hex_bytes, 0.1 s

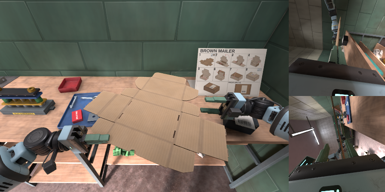R 253 352 361, -100 -1 8, 0 100 1, 50. L -125 364 217, 100 -4 3, 3 99 11, 2. Base. Head 0 40. Camera 528, 0 64 77, 100 0 0

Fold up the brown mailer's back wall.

80C82292480C7E47F7998800800800800800800FF8800800800800800
